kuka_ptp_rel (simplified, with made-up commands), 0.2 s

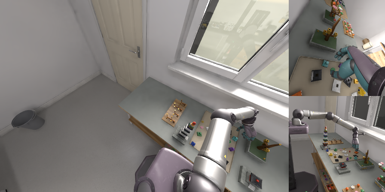R joints 0 91 -57 39 24 66 96, 656 -291 127, 3 0 -100, -41 -91 -1, 47, tips 15 16 124, 24 78 125, 7 78 125, -10 40 66, -22 39 60. Torso joints 775. Base. Camera 3 198 933, 47 37 -80, 61 -79 0

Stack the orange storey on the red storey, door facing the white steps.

PTP_REL {A1 -3.15, A2 -2.83, A3 2.95, A4 9.11, A5 -0.31, A6 -14.26, A7 -10.31}
GRIP(47.2)
